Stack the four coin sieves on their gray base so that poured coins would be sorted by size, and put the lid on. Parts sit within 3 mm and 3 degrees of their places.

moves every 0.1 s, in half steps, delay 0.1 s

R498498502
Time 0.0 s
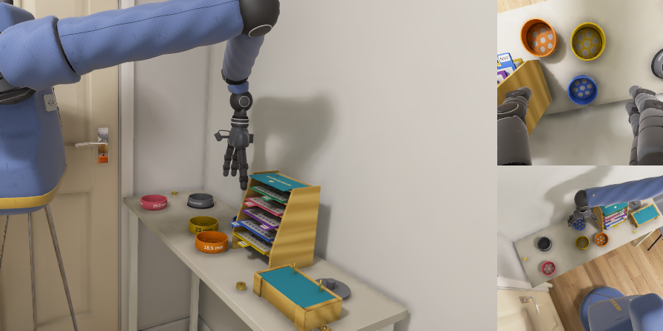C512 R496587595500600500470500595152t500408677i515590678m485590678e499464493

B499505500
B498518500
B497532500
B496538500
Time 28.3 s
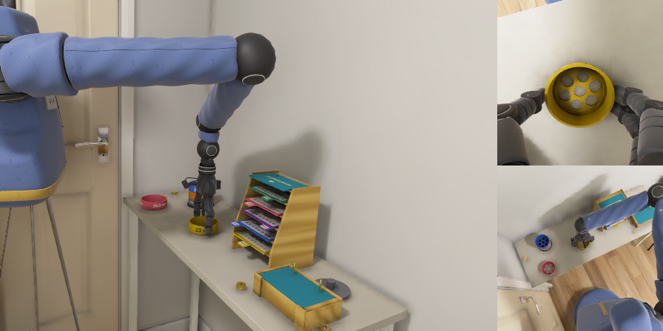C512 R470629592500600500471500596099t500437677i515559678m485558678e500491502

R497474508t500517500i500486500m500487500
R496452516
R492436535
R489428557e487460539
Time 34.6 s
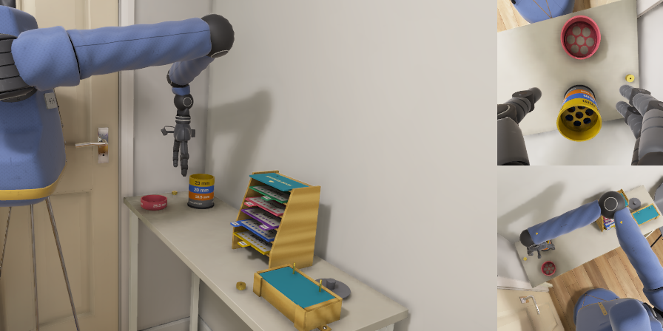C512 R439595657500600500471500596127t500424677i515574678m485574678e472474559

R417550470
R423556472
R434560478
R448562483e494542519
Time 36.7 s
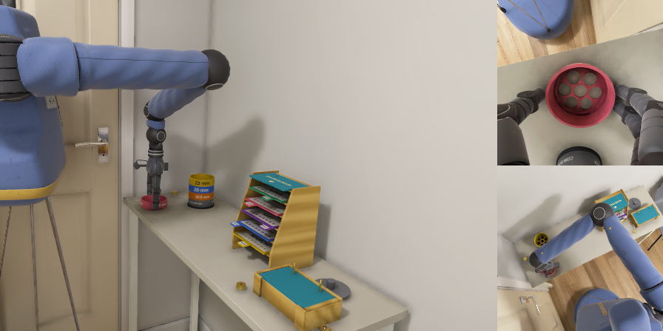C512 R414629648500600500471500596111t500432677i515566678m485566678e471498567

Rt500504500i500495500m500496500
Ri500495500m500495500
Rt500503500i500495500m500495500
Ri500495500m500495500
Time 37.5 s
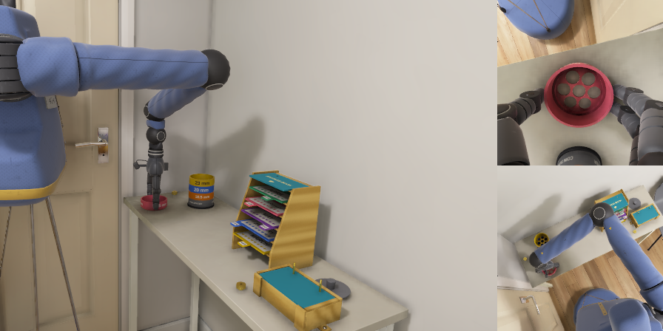C512 R414629648500600500471500596102t500435677i515560678m485557678e471498567

Rt500516500i500489500m500493500
R498494500t500517500i500487500m500488500
R502476500e498480500
R506452501t500517500i500486500m500486500
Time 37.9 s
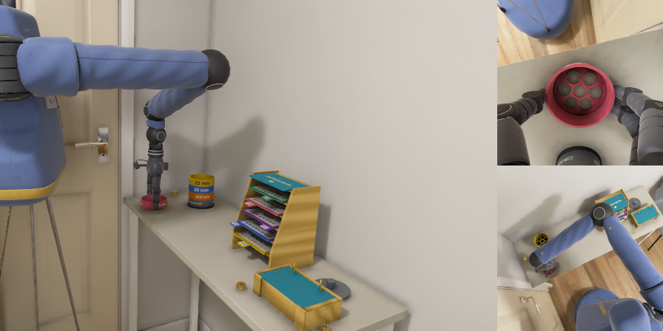C512 R414628648500600500471500596097t500438677i515558678m485557678e471498567

R517432506
R529420510
R542412515
R552412518e505440478
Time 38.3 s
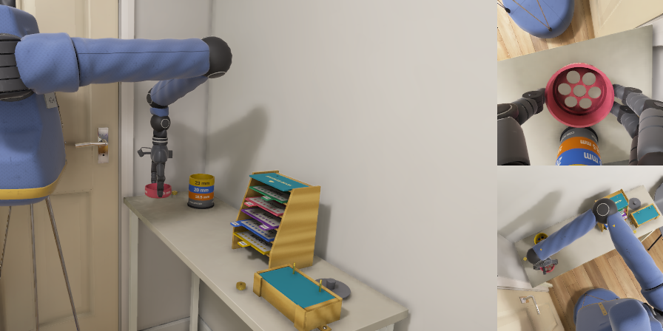C512 R419614650500600500471500596097t500438677i515558678m485556678e472489565

R560414521
R564416522
R570422525
R575428525
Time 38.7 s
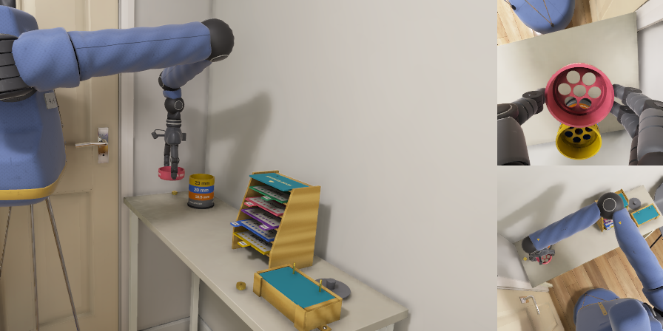C512 R430599654500600500471500596097t500438677i515558678m485556678e472477560

R583442528e495464491
R587456531e492472499
R583484530e493494507
R573510525e497514512
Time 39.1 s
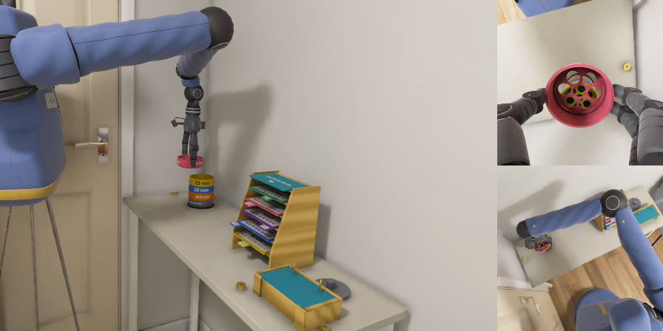C512 R447586660499600500471500596097t500438677i515558678m485556678e472469558

R552530518
R531534510
R512522503
hold
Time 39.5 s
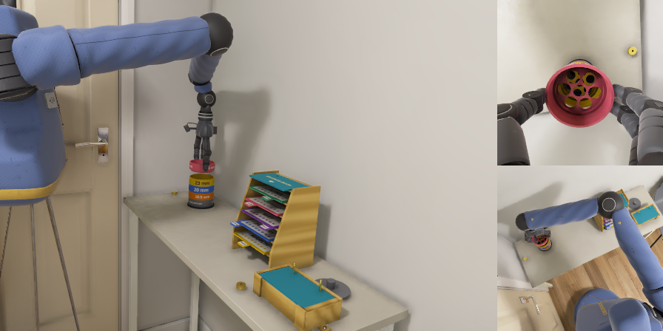C512 R460592664499600500471500596097t500438677i515558678m485556678e471473560

hold
hold
R498510498
R498524500
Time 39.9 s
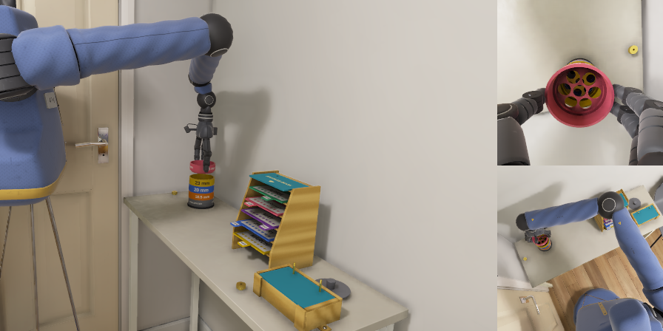C512 R460592664500600500471500596097t500438677i515558678m485556678e471474560

R496528500
R496522500
R496514500
R498510500
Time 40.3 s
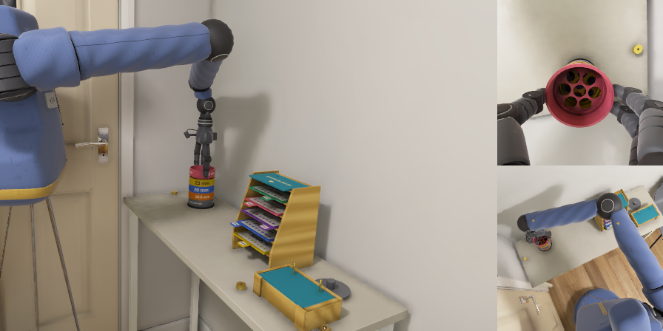C512 R460598664500600500471500596097t500438677i515558678m485556678e472477561

R498506500
R498504498
hold
hold
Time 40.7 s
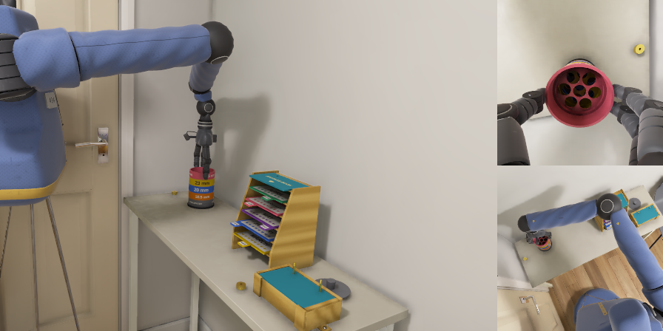C512 R460600664500600500471500596097t500438677i515558678m485556678e472479561

hold
R498500500t500509500i500493500m500494500
R498502500t500500501i500500501m500500501
Rt500498500i500502500m500501500
Rt500498500i500503500m500503500
Rt500497500i500503500m500504500
Rt500493500i500507500m500509500
Rt500487500i500513500m500514500
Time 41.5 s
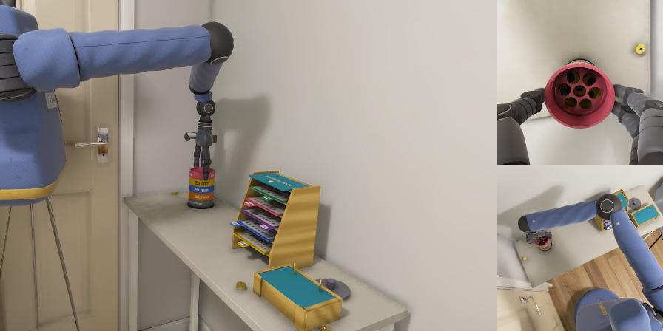C512 R460600664500600500471500596103t500435677i515561678m485560679e472479561

Rt500490499
Rm500507499
hold
Rt500501500
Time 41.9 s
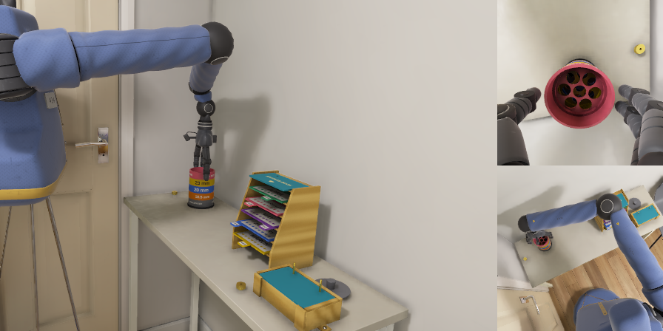C512 R460600664500600500471500596127t500423676i515573679m485573679e472479561

hold
R498484500t500513500i500493499m500492500
R498460500t500513500i500489499m500488500e494474497
R500442482i500489500m500488500
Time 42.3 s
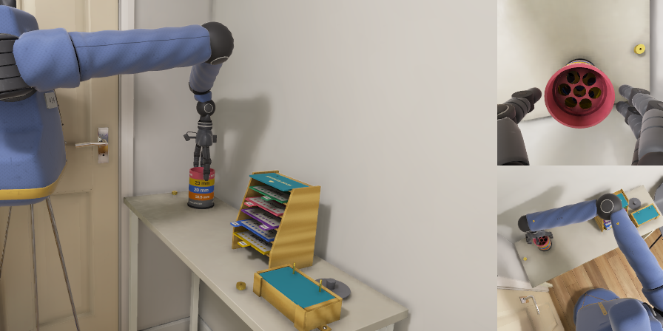C512 R460599664500600500471500596122t500427676i515572678m485572678e472479561

R506436452t500505500i500487500m500488500
R513444423t500503500i500487500m500488500
R518454401t500505500i500488500m500488500
R520466390t500507500i500488500m500488500e538448404
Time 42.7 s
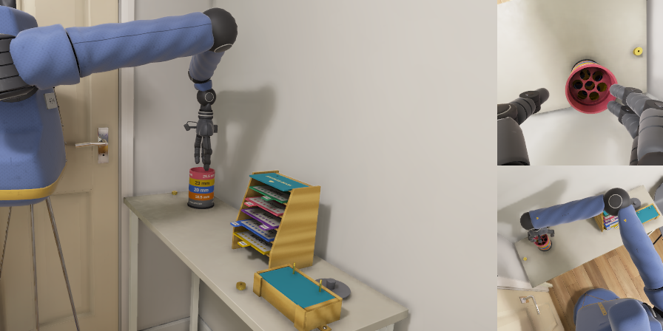C512 R461588656500600500471500596096t500438676i515556678m485556678e476470552

R520474384t500509500i500488500m500488500e528436405
R518478383t500509500i500488500m500488500e528450401
R518484385t500510500i500488500m500488500e533474397
R520488386t500512500i500495500m500495500e533486395
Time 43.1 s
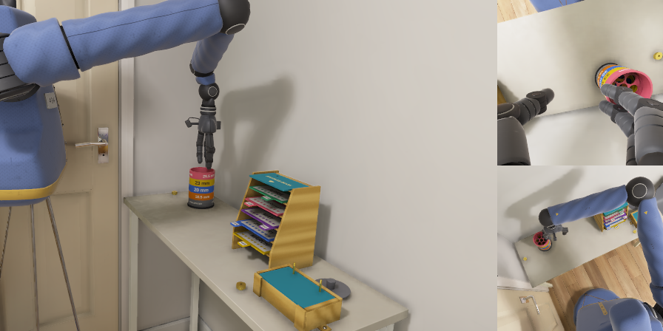C512 R466582633500600501471499596072t500447676i515541678m485542678e483459531

R522494386t500512500i500495500m500495500e531492395
R522498386t500512500i500497500m500496500e527494395
R522500386t500501500i500497500e523498392
R524502388t500505499i500493499m500493499e519500394
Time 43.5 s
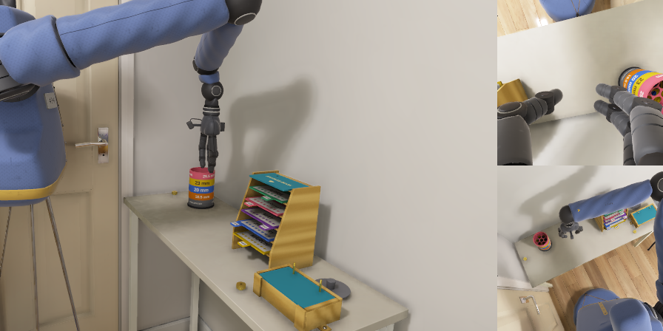C512 R471581608500600501471499596050t500461676i515534678m485534678e490455508

R526504388t500502500i500499500m500499500e513500397
R528504391t500507499i500497499m500497499e509502394
R528506391t500502500i500502500m500503500e505504394
R530506389e501506389
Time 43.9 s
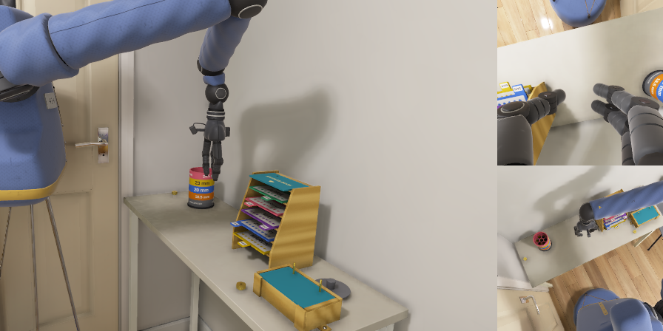C512 R477582585500600501471499596042t500466676i515530678m485530678e493455485

R532502391t500499501e498508389
R533502391e494510388
R533500391e487508390
R533500391e481508389
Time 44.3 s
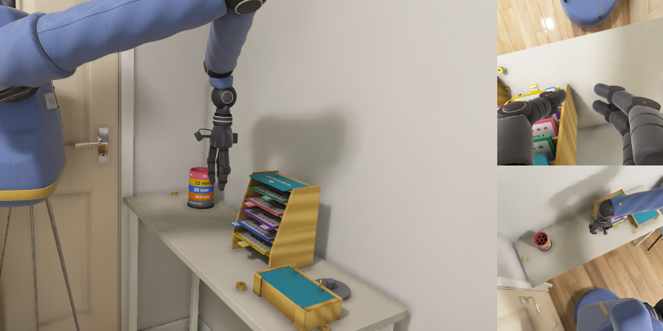C512 R484583561500600501471499596044t500466677i515532678m485532678e492456461

R533500391e477510390
R535500392e473512392
R537500392e469512393
R537502392e466514397
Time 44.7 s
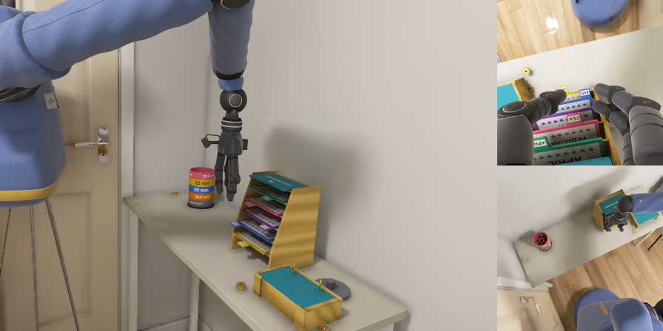C512 R491583541500600501471499596044t500466677i515532678m485533678e487457437

R537500394e464518401
R539502394e461520405
R541504394e459522408
R547508399e463524423
